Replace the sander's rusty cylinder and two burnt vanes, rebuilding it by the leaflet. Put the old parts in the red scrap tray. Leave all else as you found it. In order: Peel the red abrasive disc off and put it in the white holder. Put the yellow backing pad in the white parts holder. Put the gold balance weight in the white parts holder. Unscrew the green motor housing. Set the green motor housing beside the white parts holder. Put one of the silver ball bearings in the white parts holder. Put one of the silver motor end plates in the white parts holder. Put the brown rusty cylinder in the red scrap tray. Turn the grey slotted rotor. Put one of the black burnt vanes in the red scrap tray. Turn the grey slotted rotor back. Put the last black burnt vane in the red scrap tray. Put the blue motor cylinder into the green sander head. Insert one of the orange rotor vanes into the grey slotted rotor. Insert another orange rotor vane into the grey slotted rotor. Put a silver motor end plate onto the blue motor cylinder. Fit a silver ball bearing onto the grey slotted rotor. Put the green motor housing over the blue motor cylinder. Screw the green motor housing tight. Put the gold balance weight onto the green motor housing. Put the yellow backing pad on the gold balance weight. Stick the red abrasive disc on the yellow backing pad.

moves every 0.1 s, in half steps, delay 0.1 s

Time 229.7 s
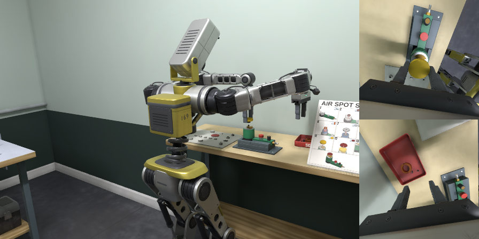C514 R648600624500600500426500433050e617546559 L582603631500600500435500424049e523549672

L500506500
hold
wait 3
L500502500
L500504500
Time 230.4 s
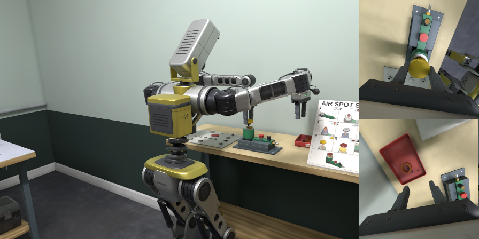C514 R648600625500600500426500433050e616546559 L583604631500600500435500424049e523550672

L500506500
L500508500
L500508500
L500506500
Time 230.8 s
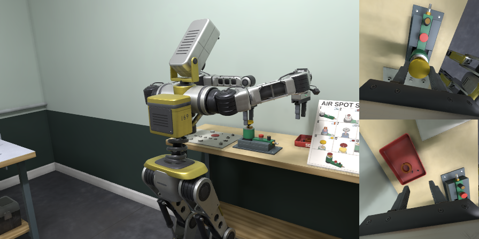C514 R648600625500600500426500433050e616546559 L583606631500600500435500424049e523551672

L500506500
L500506500
hold
hold
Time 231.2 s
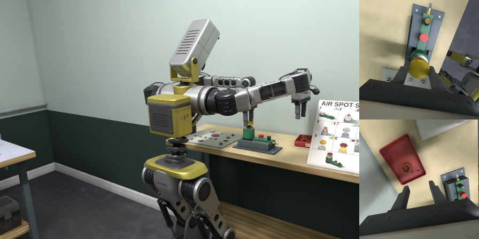C514 R648600625500600500426500433050e616546559 L583607631500600500435500424049e523552672

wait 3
L500504500
L500508500
L500512500
L500514500
L500518500
L500520500
L500522500
L502524501
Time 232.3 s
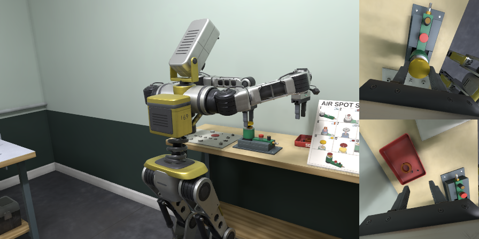C514 R647600624500600500426500433050e616546559 L583607631501600500435500424049e523552672

L500528500
L500530500
L502502501
hold
hold
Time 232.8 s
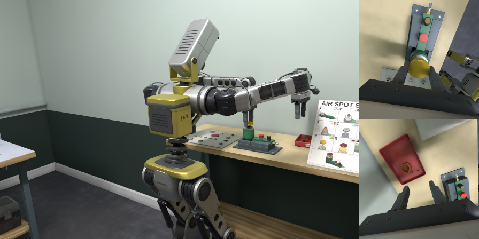C514 R647600624500600500426500433050e616546559 L583607631500600500435500424049e523552672

hold
hold
hold
L500498500
L500496500
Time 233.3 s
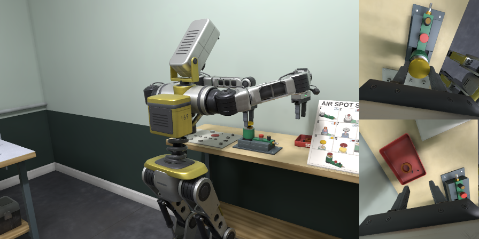C514 R648600625500600500426500433050e616546559 L583607631500600500435500424049e523552672

hold
hold
hold
hold
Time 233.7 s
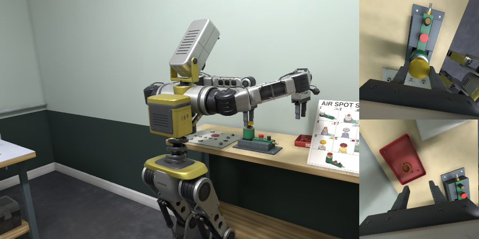C514 R648600625500600500426500433050e616546559 L583607631500600500435500424049e524552672

hold
L500498500500500500516
hold
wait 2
L500492500
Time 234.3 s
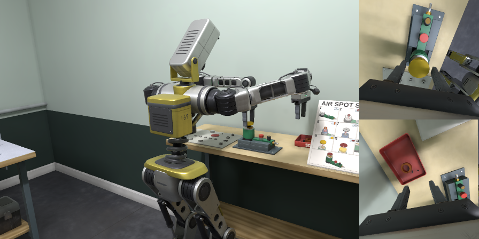C514 R648600625500600500426500433050e616546559 L583607631500600500435500424065e524552672

L498474499
L490464512
L474468538
L460486563
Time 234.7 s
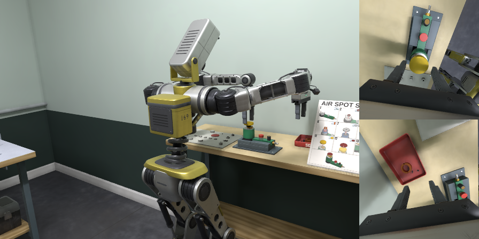C514 R648600624500600500426500433050e616546559 L582602632500600500435500424065e523550673

L447512581e441502566
L440528590500500500497
L438532592
L438534592
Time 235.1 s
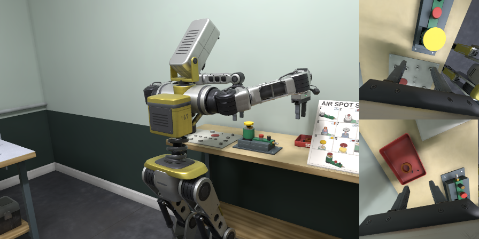C514 R648600625500600500426500433050e616546559 L571603649501600500435501424065e509550687

L438534592
L438534592500500503500e416516543
L438532592e418512534
L444536586e425516526
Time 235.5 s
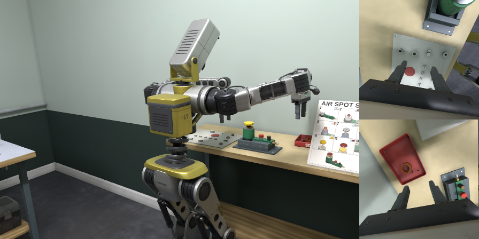C514 R648600625500600500426500433050e617546559 L557610669500600500435500424062e491555699

L451542573e436518518
L466552552
L484564526
L497564507
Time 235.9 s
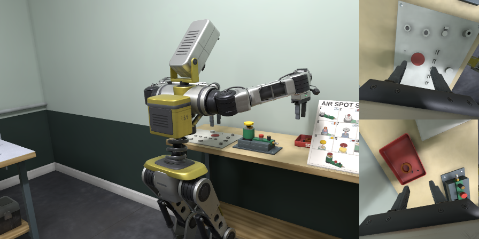C514 R648600624500600500426500433050e616547559 L546620685500600500435500424062e476559703

L500550500
L500530500
hold
hold
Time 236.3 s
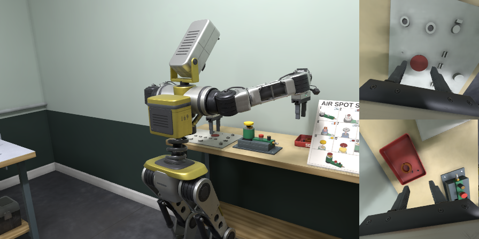C514 R648600625500600500426500433050e616547559 L545631686500600500435500424062e476565703

hold
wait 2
L501508498
L501516498
L500520500500498500500
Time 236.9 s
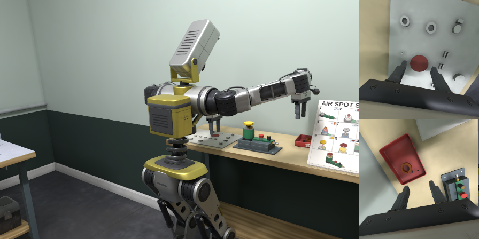C514 R648600625500600500426500433050e616547559 L545632686500600500435500424062e476565703

L500516500
L500508500
hold
hold
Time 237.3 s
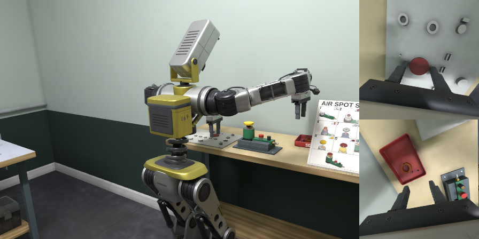C514 R648600625500600500426500433050e616547559 L545635686500600500436500423062e477567703

L500500500500500500494
hold
L500500500500500500494
hold
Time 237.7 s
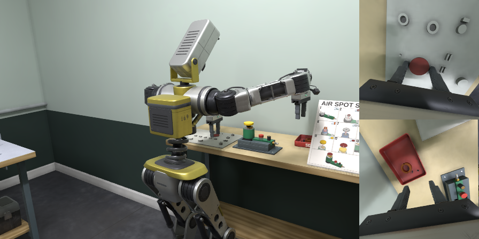C514 R648600625500600500426500433050e616547559 L545635686500600500436500423056e477567703

L500500500500500500494
hold
hold
hold
L500482500500500500494
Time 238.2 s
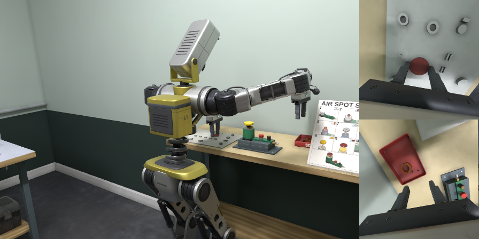C514 R648600625500600500426500433050e616547559 L545635686500600500436500423049e477567703

L500462500
L500440500
L503426497e499462502
L512428482e513462497
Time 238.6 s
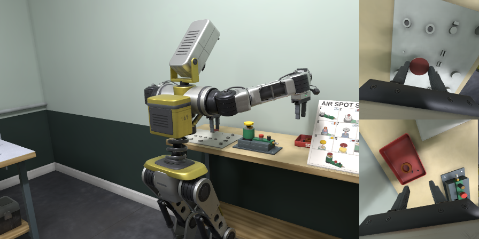C514 R648600625500600500426500433050e616547559 L546625686500600500436500423049e476563703

L526438462e532466492
L543452437
L557462417
L560468407
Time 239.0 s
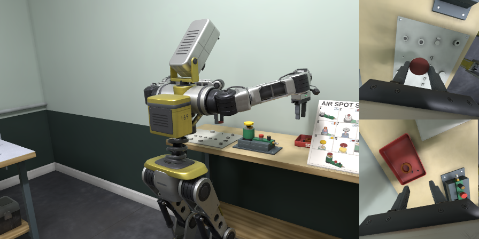C514 R648600625500600500426500433050e616546559 L553612675500600500436500423049e483556701

L561470405
L563468407e583478451
L562468408e582478443
L560470407e577478436
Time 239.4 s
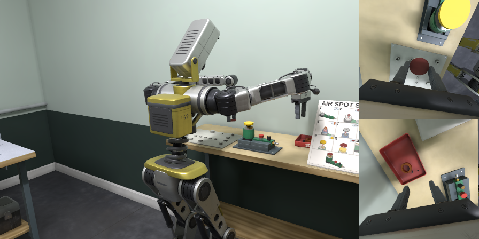C514 R648600625500600500426500433050e616546559 L567605654499600500436500423049e503552692

L560470410
L554476418
L545486431
L530504457
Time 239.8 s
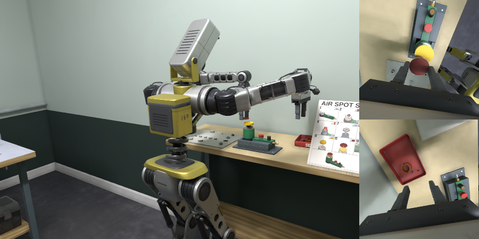C514 R648600624500600500426500433050e616546559 L580599635499600500436500423049e519548677

L514520480
L504518495
hold
hold
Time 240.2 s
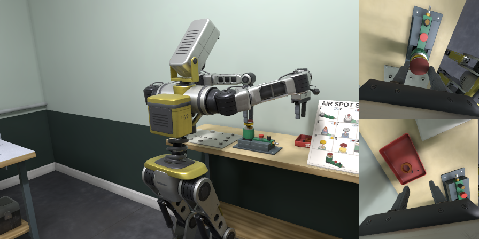C514 R648600625500600500426500433050e616546559 L583602631500600500436500423049e523550672

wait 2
L500502500
hold
L500502500
L501504498
L501506498
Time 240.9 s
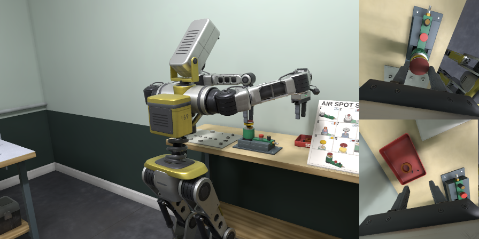C514 R648600625500600500426500433050e616546559 L583602631500600500436500423049e523550672

L500506500
L499506502
hold
hold
